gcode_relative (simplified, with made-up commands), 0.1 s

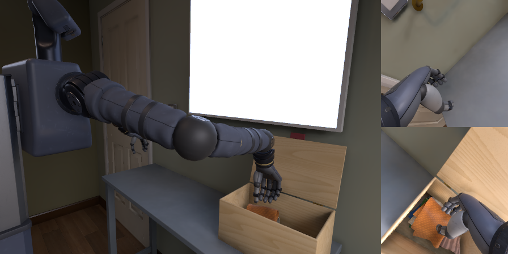R 484 -554 146, -27 2 -96, 96 -5 -27, 37, tips 15 21 124, 21 73 125, 4 73 126, -13 73 122, -28 75 109. L 580 240 153, 6 -2 -100, -94 34 -7, 51, tips 15 -14 124, 21 -80 126, 4 -80 126, -13 -80 121, -28 -82 109. Camera -224 -815 506, 77 62 -15, 63 -77 1

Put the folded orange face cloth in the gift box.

T1 G91 G1 X-0.8 Y-0.2 Z2.2 A0.0 B0.0 C0.0 S37.0
T2 G91 G1 X0.0 Y0.0 Z0.0 A0.0 B0.0 C0.0 S50.9
